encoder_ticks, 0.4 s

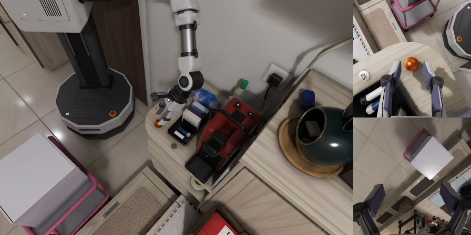R joints 157 0 74 0 -83 0, 564 -247 423, 0 0 -100, 0 100 0, 96. L joints 131 50 84 -6 -49 71, 536 487 58, 12 -47 -88, -97 -26 0, 41. Torso joints 560. Camera 979 486 794, -51 8 -86, 4 100 6
3832,2049,2888,2048,1105,2048,96,3543,2618,2998,1983,1494,2855,41,560

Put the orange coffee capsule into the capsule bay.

3833,2049,2889,2048,1105,2048,96,3500,2601,2998,2031,1526,2814,41,561
